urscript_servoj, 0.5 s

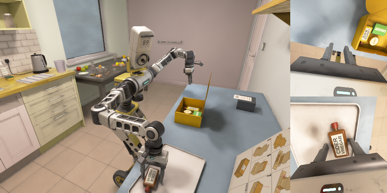R joints 99 80 -96 77 -98 92 -101, 410 -580 873, 2 -16 -99, -99 -12 0, 67. L joints 138 50 -114 111 116 -89 57, 397 210 1024, 14 1 -99, 2 -100 0, 35. Torso joints 299. Base. Camera 584 -982 1434, -40 82 -42, 90 43 -2
servoj([1.7276, 1.3959, -1.6706, 1.3422, -1.7112, 1.6031, -1.7573]) # right
rq_move(99) # right
servoj([2.4124, 0.8697, -1.9823, 1.9423, 2.0216, -1.5586, 0.9953]) # left
rq_move(175) # left
set_torso([0.299])
set_base([0.000, 0.000, 0.0000])

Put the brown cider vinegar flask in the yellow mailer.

rq_move(119) # right
set_base([0.000, 0.000, -0.0003])
